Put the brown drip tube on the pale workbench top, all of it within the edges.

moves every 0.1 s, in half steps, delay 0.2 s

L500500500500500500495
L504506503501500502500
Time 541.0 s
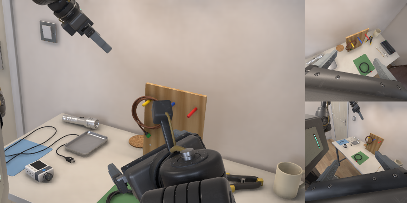C524 R498586390472534590585465539110e513606282 L465579527563572531539505408110e364542521

L508518507504502503485
L515540517507504506500
L524564528510504511483
L533582537514504515500
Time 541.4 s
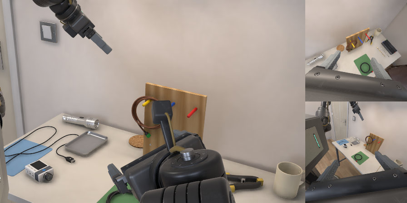C524 R498586390472534590585465539110e513606282 L467582528562572531538507408091e365542522

L538594542515506517481
L540596543515508517500
L538594544517506516483
L538592546518506518500
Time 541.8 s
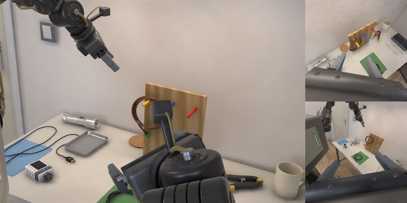C524 R498586390472534590585465539110e513606282 L474600536555576536533520408058e376544527

L541590549517506516492
L541584549517506516500
L538576548514506515500
L530558541512506512500
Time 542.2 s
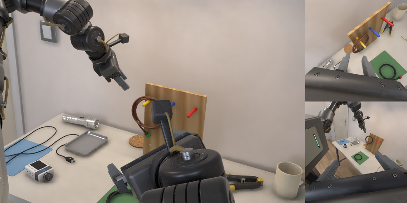C524 R498586390472534590585465539110e513606282 L482620546546578543525535410036e392546533

L520538528508504507500
L511518515
L504504505502502499497
L500500500502502499497
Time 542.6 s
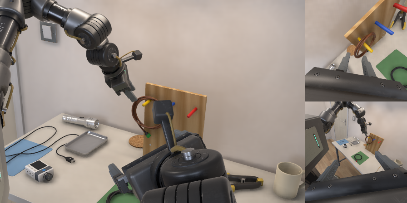C524 R499586390472534590585465539110e513606282 L488631553541578547519543412036e405549535

hold
hold
hold
L504508505
L510516511
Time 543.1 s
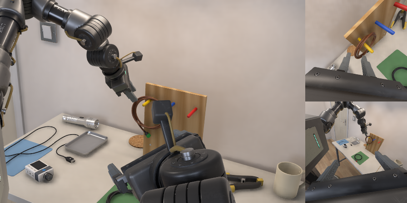C524 R498586390472534590585465539110e513606282 L488631554542578547518544412033e406550535

L518528518
L521534521
L518534518
L513524514500500500500
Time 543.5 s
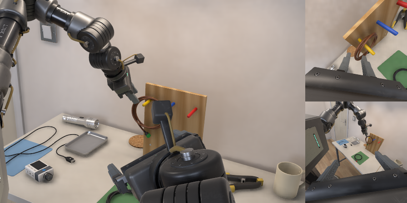C524 R498586390472534590585465539110e513606282 L490634556542578547518544412033e408552536

hold
L501502502
hold
L500500500500500500467
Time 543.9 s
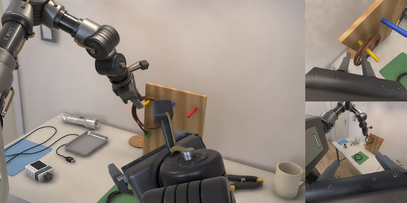C524 R498586390472534590585465539110e513606282 L493640559541578547518544412033e412555538

hold
hold
hold
hold
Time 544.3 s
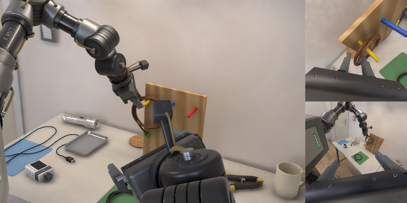C524 R498586390472534590585465539110e513606282 L493640559542578547518544412023e412555538

hold
hold
hold
L497488493
L491478482
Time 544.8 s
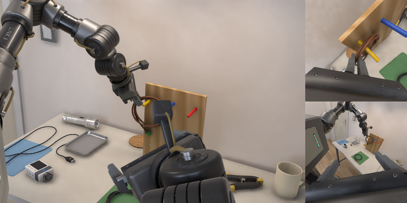C524 R498586390472534590585465539110e513606282 L493640559542578547518544412009e412555538

L480480458
L467488436
L460498430502504504500
L462510438506510508500
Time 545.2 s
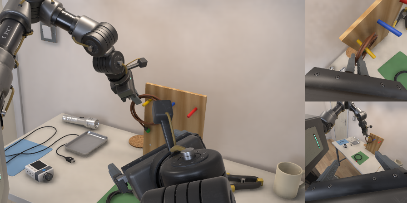C524 R498586390472534590585465539110e513606282 L491637555542578547518544412009e410552536

L473524471511518515500
L486534502513524518500
L493538523512528521500
L495538531515530522500
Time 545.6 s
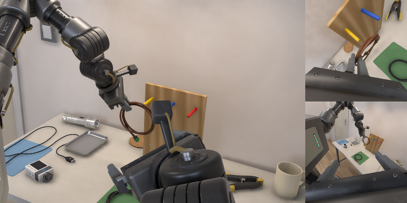C524 R498586390472534590585465539110e513606282 L484638543541578548509549413009e412548534

L495536531517528521500
L496534529516528519500
L498534528516528519500
L495536531515528522500
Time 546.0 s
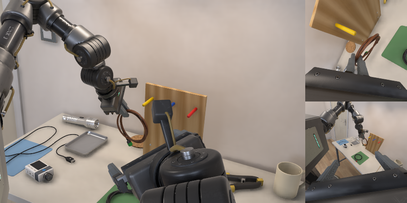C524 R498586390472534590585465539110e513606282 L482647549538579548483557420009e412554537

L495536531515528522500
L497536530514528520500
L498532528515528517500
L496528524512524516500
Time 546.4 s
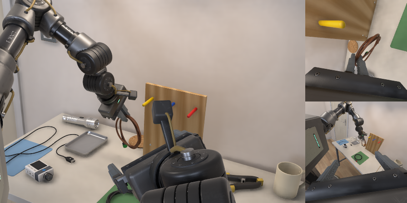C524 R498586390472534590585465539110e513606282 L481654555536579549459561432009e411560540

L495522518510516513500
L498514510506510508500
L500504504503506505500
hold
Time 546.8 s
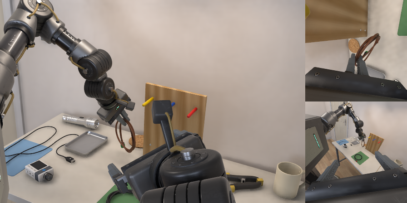C524 R498586390472534590585465539110e513606282 L481660560535579550441561446009e412564542

hold
hold
L497512499
L494526496
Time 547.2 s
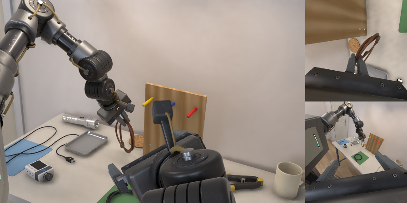C524 R498586390472534590585465539110e513606282 L481661561535579550439560448009e412564542

L485544492
L474556483501500497500
L460556477
L451550470500502500500
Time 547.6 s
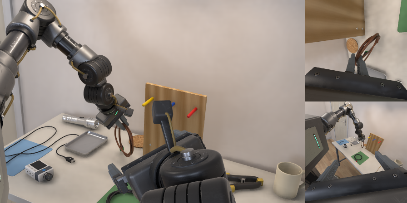C524 R498586390472534590585465539110e513606282 L479666560535579550439560448008e413568543

L451550470
L457554474498500501500
L466554479
L472550482
